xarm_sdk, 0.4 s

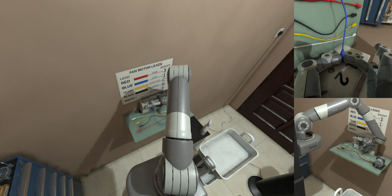R 587 -128 62, 10 81 -58, -6 59 81, 4, tips 0 -15 159, 30 95 176, 0 12 161, -30 95 176. Base. Camera 14 128 857, 64 -24 -73, -35 -94 0
arm.set_servo_cartesian([587.3, -128.0, 61.9, 125.8, 6.0, 177.1])
arm.set_gripper_position(21)
arm.move_thumb(0.0, -15.4, 158.7)
arm.move_index(30.3, 94.5, 176.3)
arm.move_middle(0.0, 11.6, 160.7)
arm.move_ring(-30.3, 94.5, 176.3)
base.move(0.0, 0.0, 0.0)

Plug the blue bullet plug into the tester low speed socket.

arm.set_servo_cartesian([585.2, -127.4, 61.8, 125.5, 5.8, 177.4])
arm.set_gripper_position(0)
arm.move_thumb(0.0, 0.5, 148.5)
arm.move_index(30.3, 94.4, 176.4)
arm.move_middle(0.0, -13.4, 142.7)
arm.move_ring(-30.3, 94.1, 176.5)
